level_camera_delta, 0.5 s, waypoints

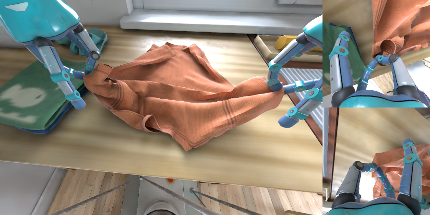R 215 153 146, -9 100 0, -91 -8 42, 0, tips 0 -8 120, 76 0 122, 0 5 119, -83 0 119. L -151 152 181, 8 100 -2, 96 -8 26, 0, tips 0 7 120, 76 0 122, 0 -5 119, -76 0 121. Base. Head 0 56. Camera 239, 0 83 56, 100 0 0

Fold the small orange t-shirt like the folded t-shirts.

R501502500t500523481i500500500m500470471r498500499 L502498499500502500500t500477481i500500500m500531470r500500500 B500500500
